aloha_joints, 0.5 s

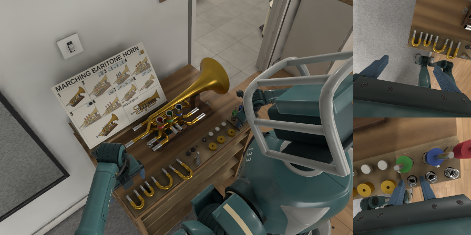R joints 28 65 -54 123 -129 78 -127, 362 -279 31, 17 0 -98, 1 -100 0, 36. L joints 133 77 -126 125 -79 90 -135, 349 329 247, 1 0 -100, 0 -100 0, 110. Torso joints 355. Base. Camera -20 396 1037, 48 -37 -80, -64 -77 -3
[2.316, 1.343, -2.195, 2.177, -1.386, 1.562, -2.358, 1.00, 0.486, 1.130, -0.940, 2.151, -2.260, 1.363, -2.218, 0.33, 0.355, 0.000, 0.000, 0.000]

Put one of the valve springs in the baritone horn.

[2.316, 1.343, -2.195, 2.177, -1.385, 1.562, -2.358, 1.00, 0.484, 1.127, -0.941, 2.145, -2.265, 1.359, -2.219, 0.16, 0.355, 0.000, 0.000, 0.000]
